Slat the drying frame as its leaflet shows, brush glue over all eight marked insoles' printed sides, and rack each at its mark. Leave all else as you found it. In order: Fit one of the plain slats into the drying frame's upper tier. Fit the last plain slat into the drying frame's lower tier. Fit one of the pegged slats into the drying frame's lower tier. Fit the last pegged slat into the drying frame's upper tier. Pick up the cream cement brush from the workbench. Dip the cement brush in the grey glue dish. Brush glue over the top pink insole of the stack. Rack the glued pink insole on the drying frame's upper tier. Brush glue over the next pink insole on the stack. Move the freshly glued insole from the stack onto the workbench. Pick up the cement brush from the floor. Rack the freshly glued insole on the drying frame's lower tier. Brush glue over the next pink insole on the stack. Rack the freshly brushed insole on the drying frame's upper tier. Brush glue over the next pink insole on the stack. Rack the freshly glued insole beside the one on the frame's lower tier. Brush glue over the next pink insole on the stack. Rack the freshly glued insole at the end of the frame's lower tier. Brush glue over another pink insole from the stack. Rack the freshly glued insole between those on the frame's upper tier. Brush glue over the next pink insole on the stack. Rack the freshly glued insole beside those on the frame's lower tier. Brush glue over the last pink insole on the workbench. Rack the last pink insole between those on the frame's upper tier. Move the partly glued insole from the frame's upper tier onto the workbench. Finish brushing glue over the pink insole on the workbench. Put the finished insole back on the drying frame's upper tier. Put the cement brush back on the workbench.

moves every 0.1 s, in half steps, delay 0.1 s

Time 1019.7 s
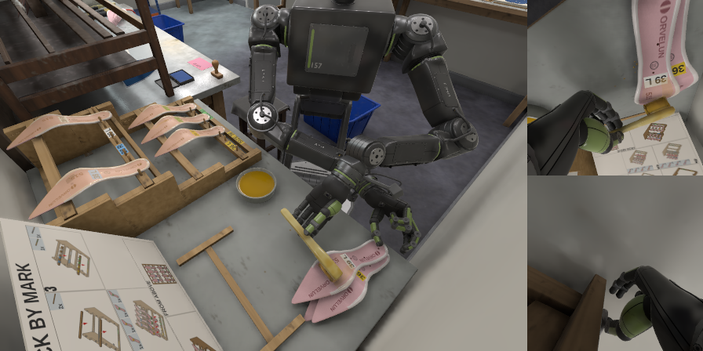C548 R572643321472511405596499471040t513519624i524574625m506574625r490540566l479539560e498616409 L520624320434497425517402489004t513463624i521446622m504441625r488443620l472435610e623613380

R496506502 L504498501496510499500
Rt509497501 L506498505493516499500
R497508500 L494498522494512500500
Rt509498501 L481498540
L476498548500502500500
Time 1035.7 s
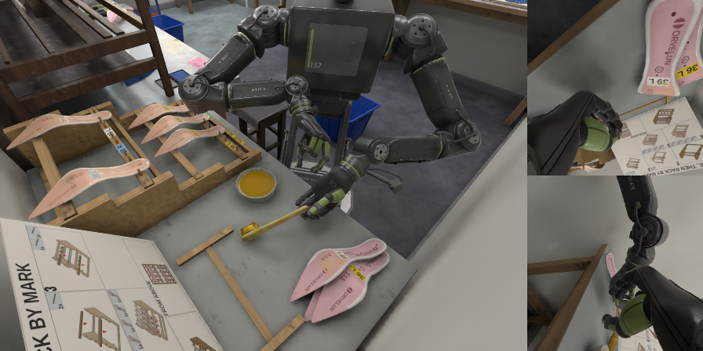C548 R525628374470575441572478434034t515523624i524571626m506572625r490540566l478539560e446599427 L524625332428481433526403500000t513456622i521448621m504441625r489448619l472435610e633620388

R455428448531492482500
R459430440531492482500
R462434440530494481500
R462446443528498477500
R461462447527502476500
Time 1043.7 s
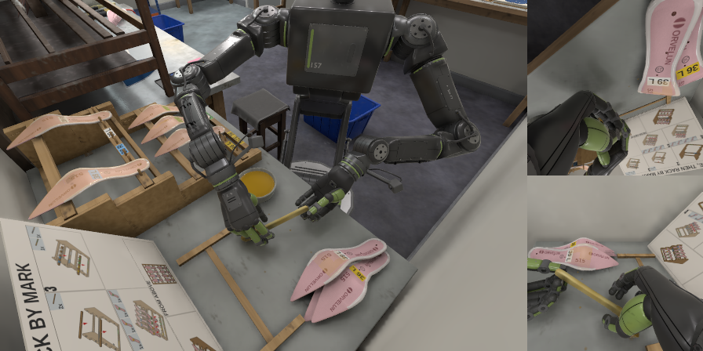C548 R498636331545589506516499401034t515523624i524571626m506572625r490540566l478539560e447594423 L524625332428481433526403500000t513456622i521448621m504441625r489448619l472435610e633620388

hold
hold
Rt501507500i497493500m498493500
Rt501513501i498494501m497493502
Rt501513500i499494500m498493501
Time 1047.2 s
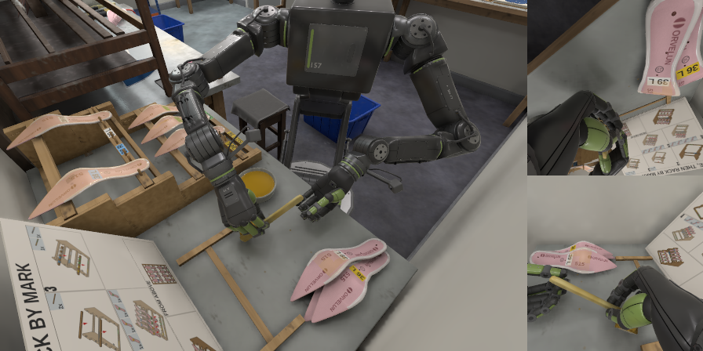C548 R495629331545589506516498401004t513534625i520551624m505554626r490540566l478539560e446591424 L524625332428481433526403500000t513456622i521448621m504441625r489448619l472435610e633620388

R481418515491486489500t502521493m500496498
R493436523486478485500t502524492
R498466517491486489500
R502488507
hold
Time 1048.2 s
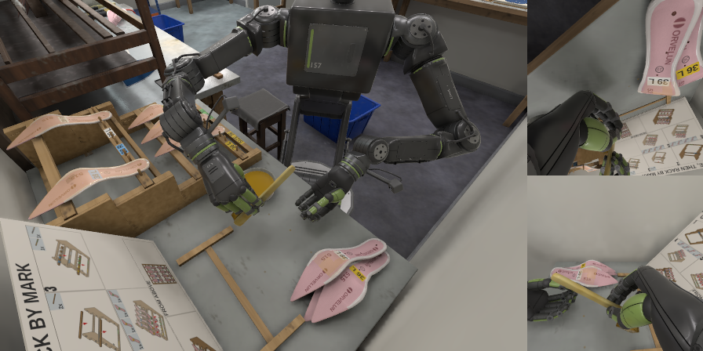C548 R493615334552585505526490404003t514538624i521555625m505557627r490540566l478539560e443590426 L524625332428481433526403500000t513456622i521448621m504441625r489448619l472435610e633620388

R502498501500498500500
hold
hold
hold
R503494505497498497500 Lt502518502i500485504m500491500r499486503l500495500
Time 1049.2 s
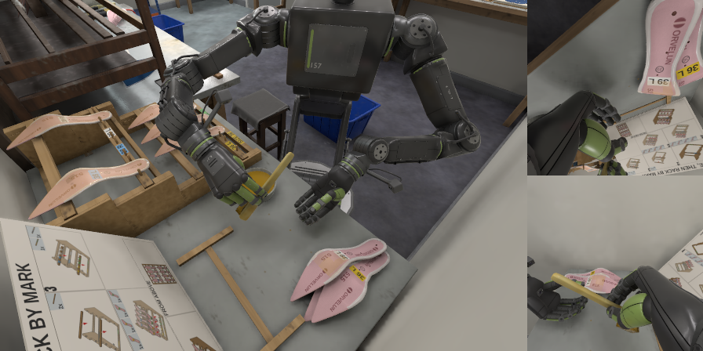C548 R496610338561579505538476410003t514538624i521555625m505557627r490540566l478539560e442593429 L524625332428481433526403500029t515475624i521431625m504431625r488431622l472428610e634620388

R516468530482476481500
R515466532482474481500
R515466532483474480500
R516468530483474480500 L502496504
R516468530483474480500 L502490513502504504500
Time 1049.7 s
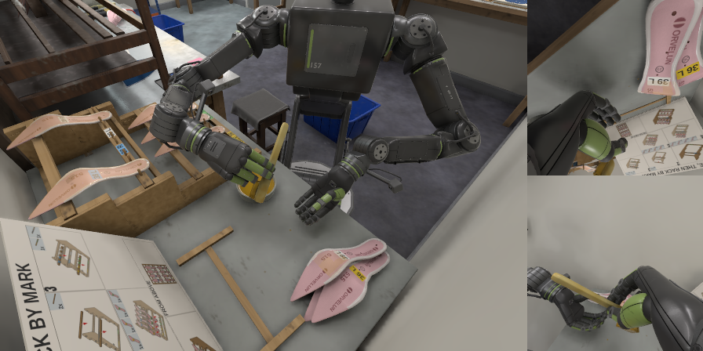C548 R500601346573567509551454427003t514538624i521555625m505557627r490540566l478539560e444599430 L524625332428481433526403500030t515476624i521431625m504431625r488430622l472428609e634620388

R516468530483474480500 L502478525503508508500
R519466530483474480500 L503462545505514512500
R518468529483476480500 L503450561507520519500
R514474523486480485500 L505444568510522522500
R510482516491486489500 L503442569510522522500e536476502
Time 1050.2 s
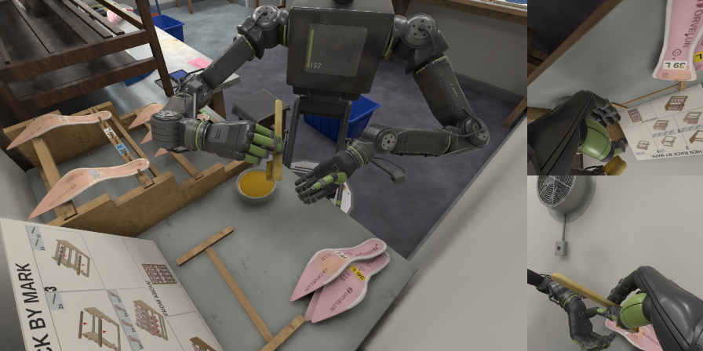C548 R504592354582555516555435448003t514538624i521555625m505557627r490540566l478539560e448603427 L524615345422474443538408489030t515476624i521431625m504431625r488430622l472428609e641617390

R506488511494490492500 L502440571509524524500e534472501
R503492508 L502440574509524524500e530474502
R503496505498498499500 L501440572509524524500
L497440567507524522500
R502498501 L480448541505518515500
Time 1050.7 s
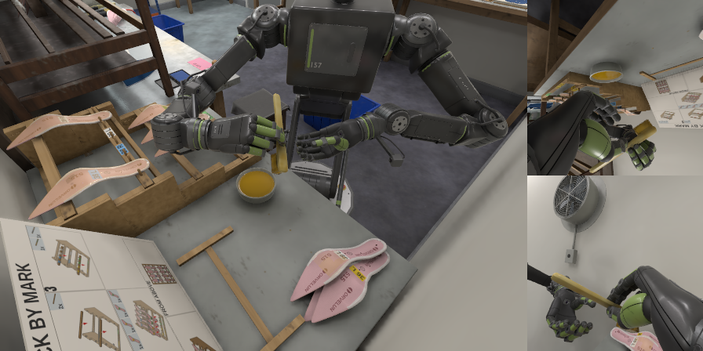C548 R505591356583553519554431452003t514538624i521555625m505557627r490540566l478539560e449604426 L524598365418461458553420472030t515476624i521431625m504431625r488430622l472428609e648611390

L463456512503510508500
L457468494502504504500
L465478488
L481488494
hold
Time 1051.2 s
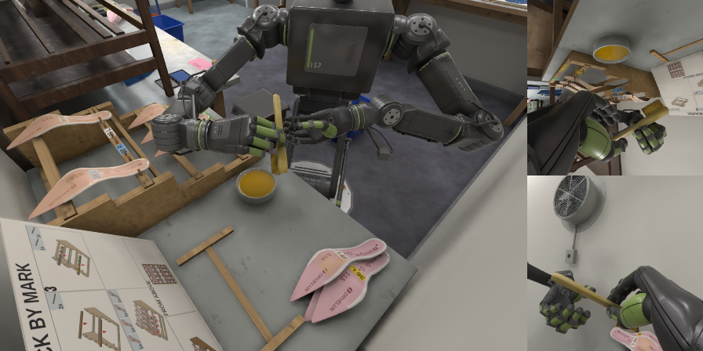C548 R505591355583553519554431452003t514538624i521555625m505557627r490540566l478539560e449604426 L515591364418459461554422468030t515476624i521431625m504431625r488430622l472428609e639610385

L502496501
hold
L502498501
hold
hold
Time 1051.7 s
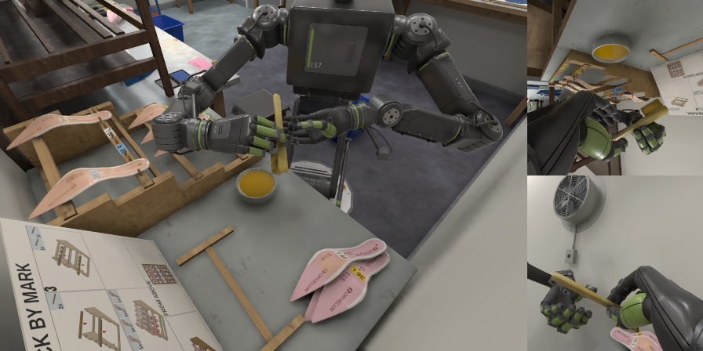C548 R505591355583553519554431452003t514538624i521555625m505557627r490540566l478539560e449604426 L515591364418459461554422468030t515476624i521431625m504431625r488430622l472428609e639610385

hold
hold
hold
hold
hold
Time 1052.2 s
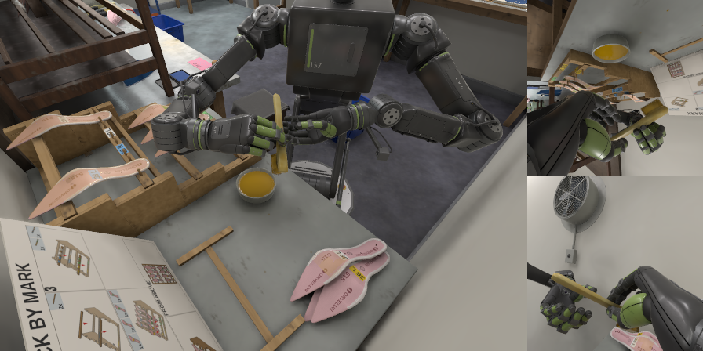C548 R505591355583553519554431452003t514538624i521555625m505557627r490540566l478539560e449604426 L515591364418459461554422468030t515476624i521431625m504431625r488430622l472428609e639610385

hold
hold
hold
hold
hold
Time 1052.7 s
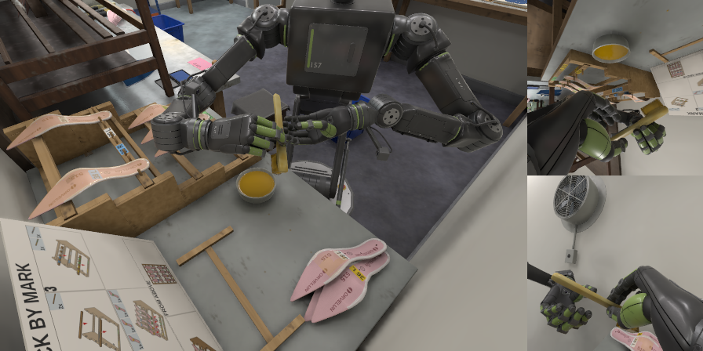C548 R505591355583553519554431452003t514538624i521555625m505557627r490540566l478539560e449604426 L515591364418459461554422468030t515476624i521431625m504431625r488430622l472428609e639610385

hold
hold
hold
hold
hold
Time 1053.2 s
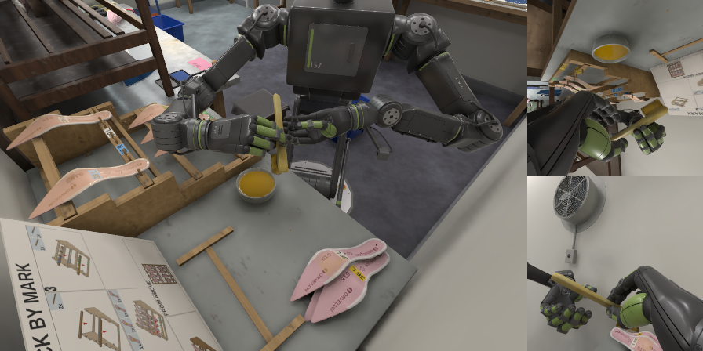C548 R505591355583553519554431452003t514538624i521555625m505557627r490540566l478539560e449604426 L515591364418459461554422468030t515476624i521431625m504431625r488430622l472428609e639610385

hold
hold
hold
hold
hold
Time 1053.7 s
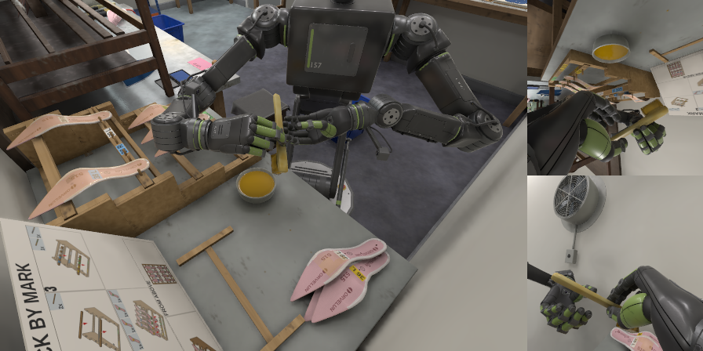C548 R505591355583553519554431452003t514538624i521555625m505557627r490540566l478539560e449604426 L515591364418459461554422468030t515476624i521431625m504431625r488430622l472428609e639610385

hold
hold
hold
hold
hold
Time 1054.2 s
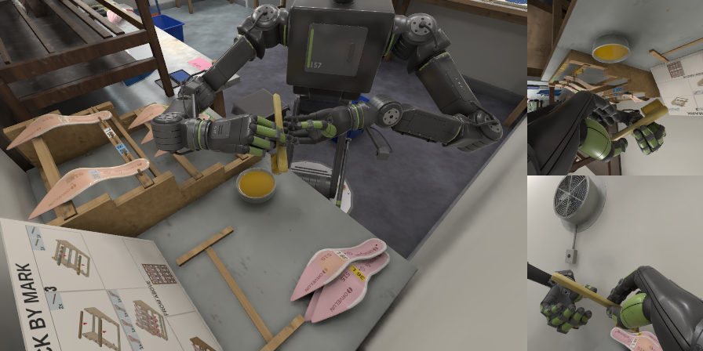C548 R505591355583553519554431452003t514538624i521555625m505557627r490540566l478539560e449604426 L515591364418459461554422468030t515476624i521431625m504431625r488430622l472428609e639610385

hold
hold
hold
hold
hold
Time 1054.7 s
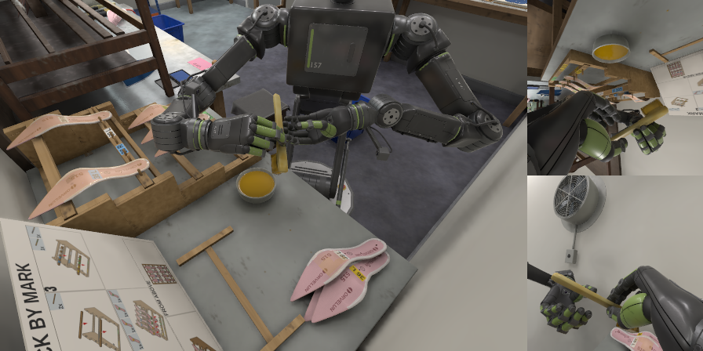C548 R505591355583553519554431452003t514538624i521555625m505557627r490540566l478539560e449604426 L515591364418459461554422468030t515476624i521431625m504431625r488430622l472428609e639610385

hold
hold
hold
hold
hold
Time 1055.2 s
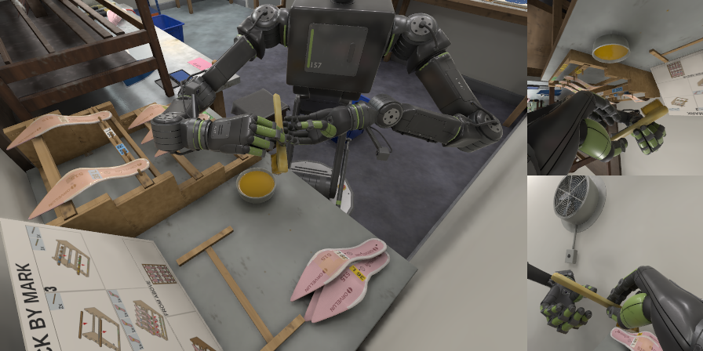C548 R505591355583553519554431452003t514538624i521555625m505557627r490540566l478539560e449604426 L515591364418459461554422468030t515476624i521431625m504431625r488430622l472428609e639610385

hold
hold
hold
hold
hold
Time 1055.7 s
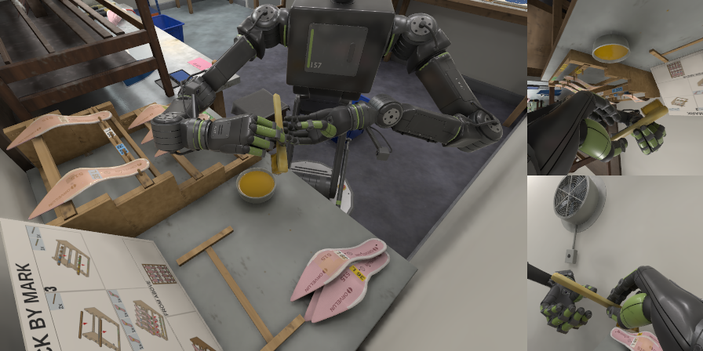C548 R505591355583553519554431452003t514538624i521555625m505557627r490540566l478539560e449604426 L515591364418459461554422468030t515476624i521431625m504431625r488430622l472428609e639610385

hold
hold
hold
hold
hold
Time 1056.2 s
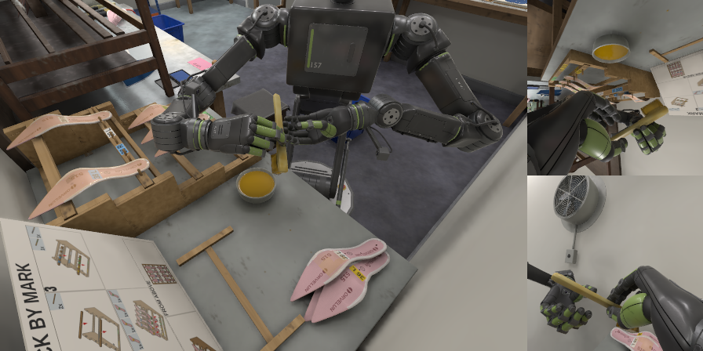C548 R505591355583553519554431452003t514538624i521555625m505557627r490540566l478539560e449604426 L515591364418459461554422468030t515476624i521431625m504431625r488430622l472428609e639610385

L499498502
L487494502499500502500
L476488503497500503500
L473488500e470502489
L477488499e475498489
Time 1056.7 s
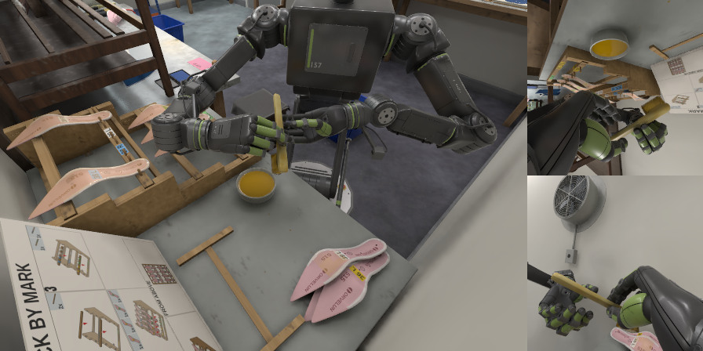C548 R505591355583553519554431452003t514538624i521555625m505557627r490540566l478539560e449604426 L511589364418457461555423469030t515476624i521431625m504431625r488430622l472428609e634611383

L481488497e479496490
L486490495e481496491
L487490494e484494491
L488492495e485494492
L493494499e493496496
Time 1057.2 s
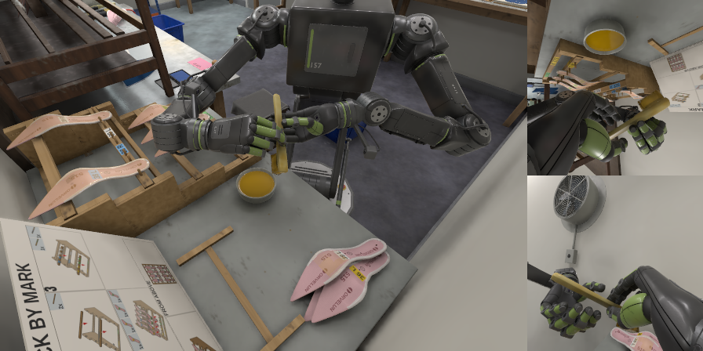C548 R505591355583553519554431452003t514538624i521555625m505557627r490540566l478539560e449604426 L506587362418457461555423469030t515476624i521431625m504431625r488430622l472428609e629610381

hold
hold
hold
hold
hold
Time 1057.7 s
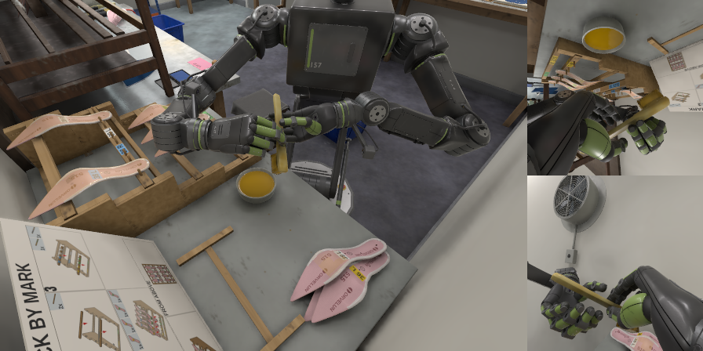C548 R505591355583553519554431452003t514538624i521555625m505557627r490540566l478539560e449604426 L506587362418457461555423469030t515476624i521431625m504431625r488430622l472428609e629610381

L504498501
hold
hold
hold
hold
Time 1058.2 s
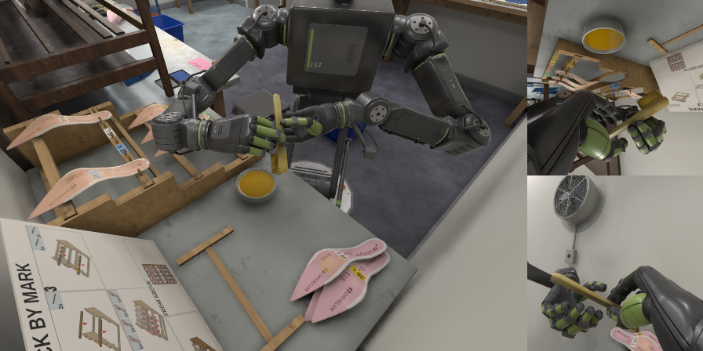C548 R505591355583553519554431452003t514538624i521555625m505557627r490540566l478539560e449604426 L506587362418457461555423469030t515476624i521431625m504431625r488430622l472428609e629610381

hold
Lt501488500i501506500m500507500r499507501l500507500
Lt501487500
Lt501486500i500506500m500508500r500508500
Lt501491499i500506500m500505500r501508499
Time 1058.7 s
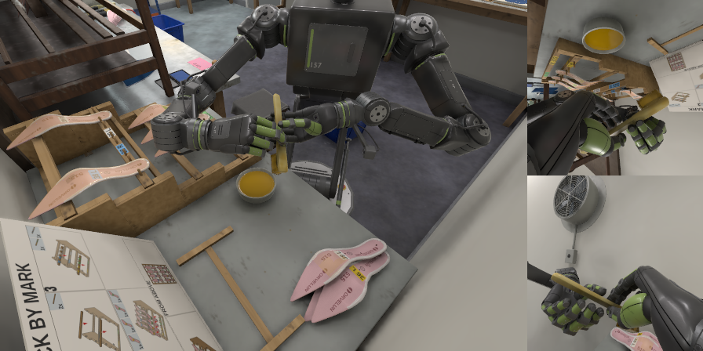C548 R505591355583553519554431452003t513538624i521555625m505557627r490540566l478539560e449604426 L506587362418457461555423469013t516465625i522437625m504437626r487437623l472435610e629610381

Lt501490499i499506500
Lt501487497i500506500
Lt501484495i499506500
Lt500485495i500506500r500504498
Lt499488495r500506497
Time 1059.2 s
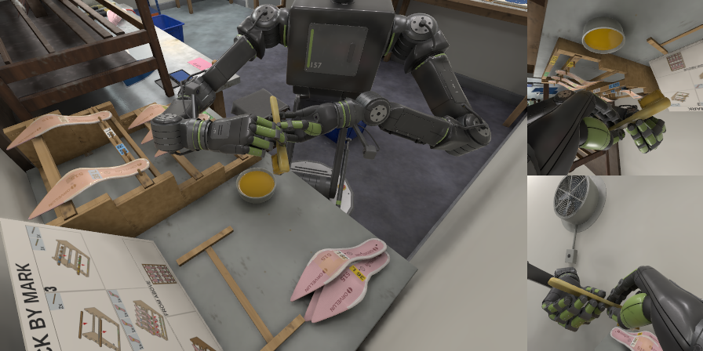C548 R505591355583553519554431452003t513538624i521554625m505558627r490540566l478539560e449604426 L506586362419457461555423469004t516460625i521442627m504440626r488440623l472435610e629610381

Rm500493497 Lt498491496i499510497m500501499r500507496
Rm500494497 Lt497492496r500508496
Rm499495498 Lr501508496
hold
hold
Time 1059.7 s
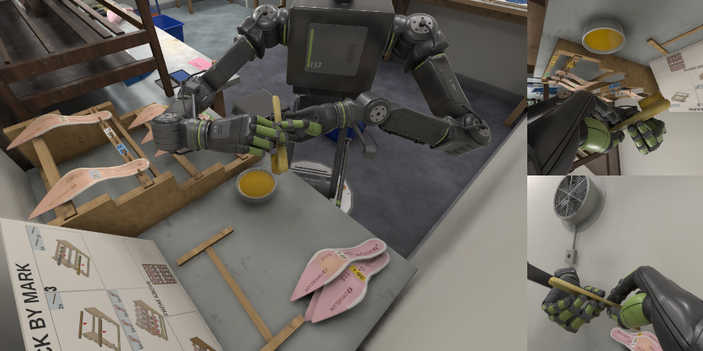C548 R505590355583553519554431452003t513538624i521554625m505558627r490540566l478539560e449604426 L506587362418457461555423469005t515463625i521445626m504441625r487444620l472435610e629610381

hold
hold
hold
hold
hold
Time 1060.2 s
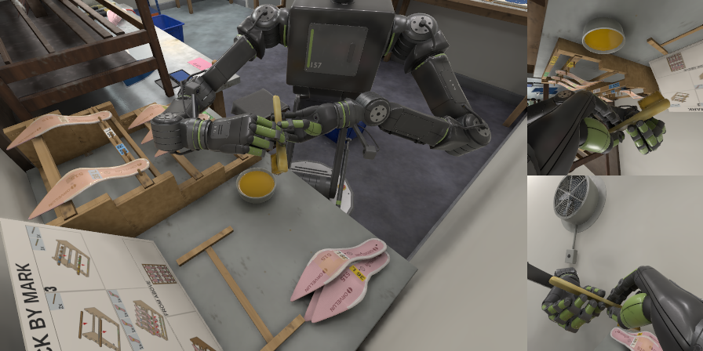C548 R505591355583553519554431452003t513538624i521555625m504558627r490540566l478539560e449604426 L506587362418457461555423469005t515463625i521445626m504441625r487445620l472435610e629610381

hold
hold
hold
hold
hold
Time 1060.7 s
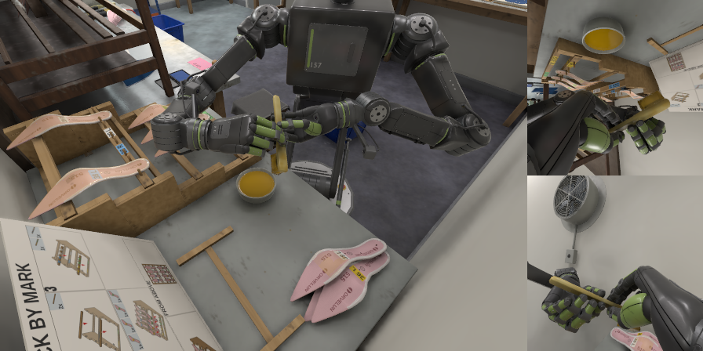C548 R505591355583553519554431452003t513538624i521555625m504558627r490540566l478539560e449604426 L506587362418457461555423469005t515463624i521445626m504441625r487445620l472435610e629610381

hold
hold
hold
hold
hold
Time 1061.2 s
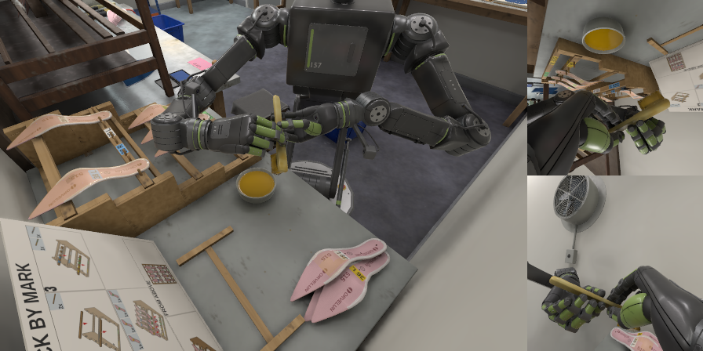C548 R505591355583553519554431452003t513538624i521555625m504558627r490540566l478539560e449604426 L506587362418457461555423469005t515463624i521445626m504441625r487445620l472435610e629610381

hold
hold
hold
hold
hold
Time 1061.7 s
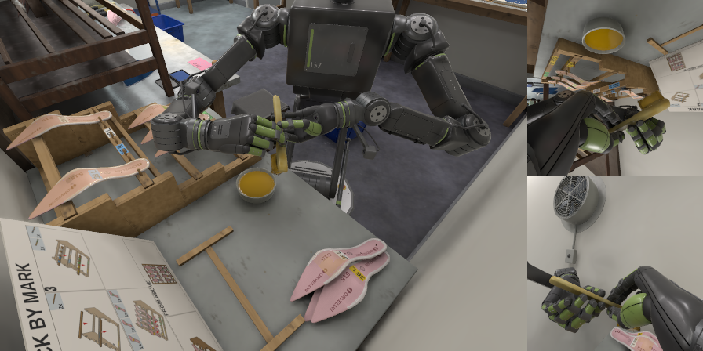C548 R505591355583553519554431452003t513538624i521555625m504558627r490540566l478539560e449604426 L506587362418457461555423469005t515463624i521445626m504441625r487445620l472435610e629610381

hold
hold
hold
Lt499490497i501501499r500498500
Lt499484495i501499499r500497500
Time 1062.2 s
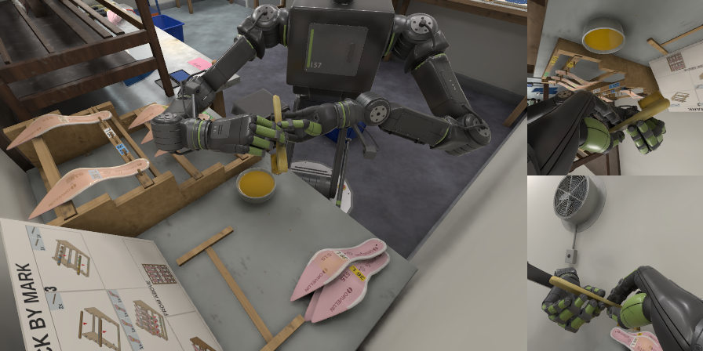C548 R505591355583553519554431452003t513538624i521555625m504558627r490540566l478539560e449604426 L506587362418457461555423469005t515463624i521445626m504441625r487444620l472435610e629610381

Lt500479493r500496500
Lt500478492i500504498r500500499
Lt500476491i500506498m500500501r501504498
Lt501476490m500502501r501510496
hold
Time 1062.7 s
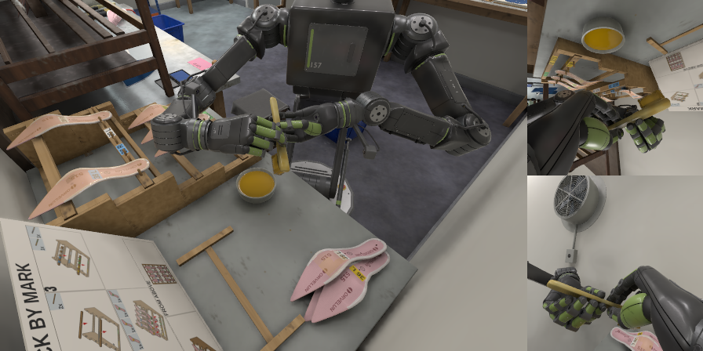C548 R505591355583553519555431452003t512538624i521554625m504558627r490540566l478539560e449604426 L506586362419457461556423469003t515457624i522441626m504439626r487438621l472435610e629610381

Lt497499498m500502499
Lt497498497m500503497
Lt497497496
Lt498492495i499505498m500501499
Lt499486494m500499501
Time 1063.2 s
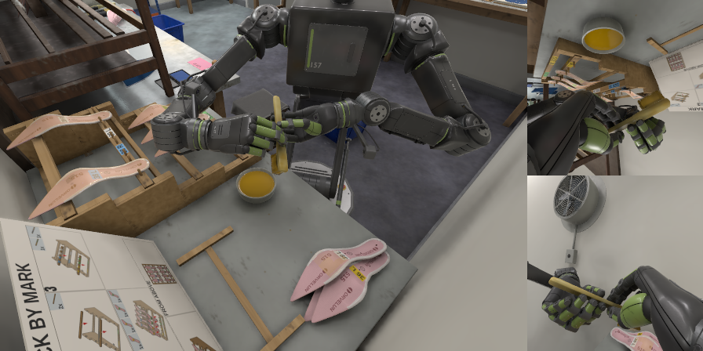C548 R505591355583553519554431452003t513538624i521555625m504558627r490540566l478539560e449604426 L506587362419457461555423469004t514463623i522444625m504442624r487444619l472435610e629610381

Lt499485494r500503499
Li500504499
hold
Lt498490496i500502499m500498500r500501499
Lt496508499i499494500r501494499
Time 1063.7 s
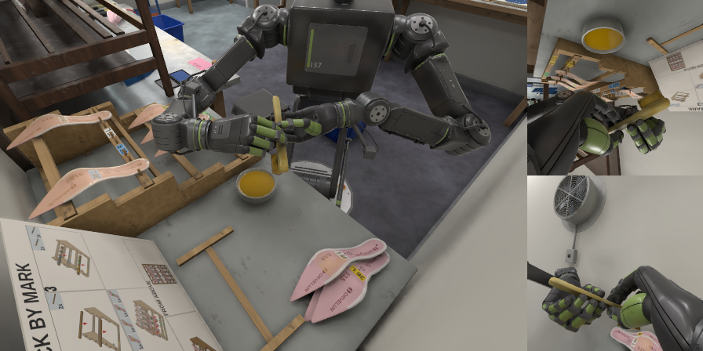C548 R505591355583553519554431452003t513538624i521554625m504558627r490540566l478539560e449604426 L506586362418457461555423469004t514462623i522444625m504441625r487443619l472435610e629610381

Lt496513499i498494500r502494499
Lt497514499i498494500r502494499
Lt499508500i500494499r500492500
Lt500499501i501496500r499496502
Lt500496502i501498500r499499502
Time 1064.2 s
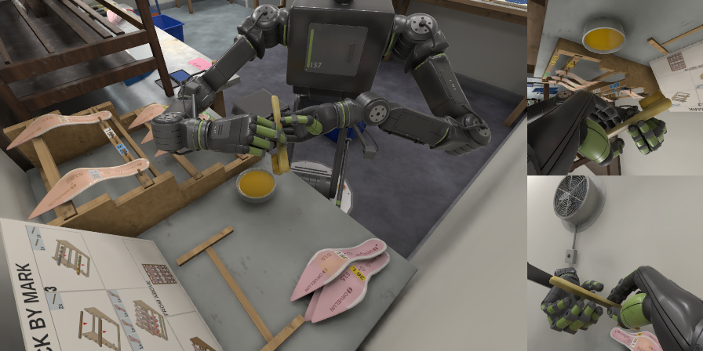C548 R505591355583553519554431452003t513539624i521555625m504558627r490540566l478539560e449604426 L506587362418457461555423469022t510474622i521435625m504439625r488433619l472435610e629610381

Li500500501r499503502
Lr500502502
hold
hold
hold
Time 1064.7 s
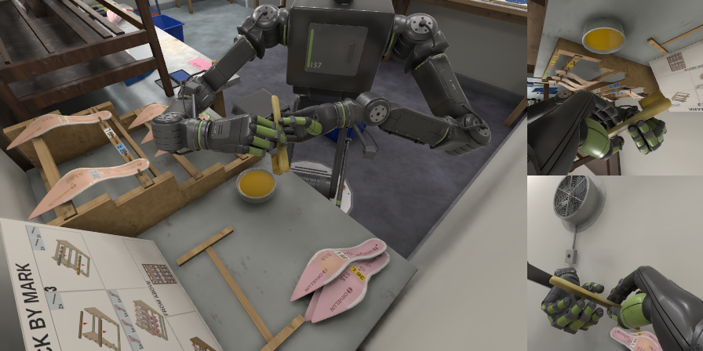C548 R505591355583553519554431452003t513539624i521555625m504558627r490540566l478539560e449604426 L506587362418457461555423469019t510471624i521435626m504439625r488435622l472435610e629610381

hold
hold
L506498502
L510500504
L510500504
